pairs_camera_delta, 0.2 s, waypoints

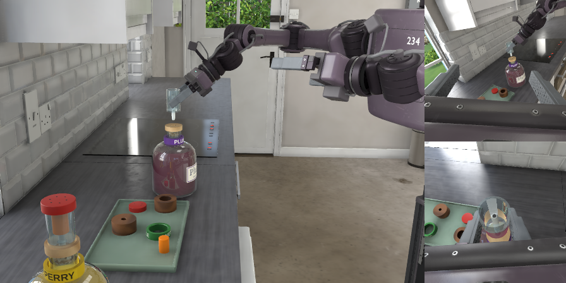R -115 -114 1309, -78 63 0, -23 -28 93, 38. L 163 -132 874, -65 -15 74, 72 16 67, 110. Camera 1441, 1 -96 -28

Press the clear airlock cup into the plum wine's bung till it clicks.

R: position x=+0 y=+0 z=+0 grip=-13 | L: position x=+0 y=+0 z=+0 rotation rx=+0.0 ry=+0.0 rz=+0.1
